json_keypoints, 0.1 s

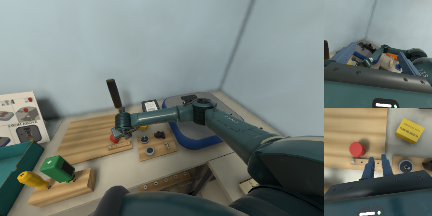R 524 21 93, 49 8 -87, 20 -98 2, 20. L 376 207 531, 25 -97 -7, -95 -25 15, 110. Base. Head -21 39. Camera 109 -30 570, 73 -27 -63, -35 -94 0
{"right": {"points": [465.8, 11.1, 197.4, 520.2, 40.3, 92.6, 528.0, 1.5, 93.3]}, "left": {"points": [347.0, 323.2, 539.6, 314.4, 190.7, 541.2, 438.5, 223.6, 521.2]}, "base": [0.0, 0.0, 0.000], "head": [-0.361, 0.680]}

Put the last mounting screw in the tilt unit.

{"right": {"points": [452.5, 60.6, 180.8, 504.2, 93.4, 75.8, 514.3, 55.2, 76.2]}, "left": {"points": [347.1, 323.1, 539.2, 314.5, 190.6, 540.8, 438.6, 223.6, 520.8]}}
